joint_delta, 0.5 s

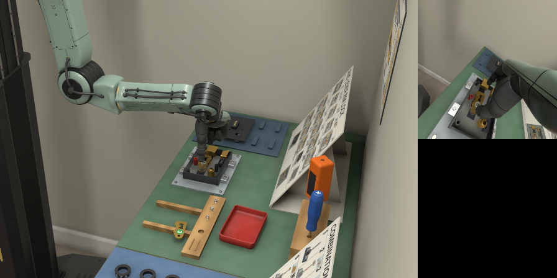R joints 9 3 96 40 -100 -84, 464 69 68, -4 5 -100, 14 99 4, 44, tips 20 11 149, 20 97 150, 8 52 89, -13 49 79. Torso joints 817. Base. Camera 631 -1249 899, -10 85 -52, 99 14 4

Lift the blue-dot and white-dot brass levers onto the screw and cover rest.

R521503470494502470501t500500500i500503500m500500501r500500501 B500500500
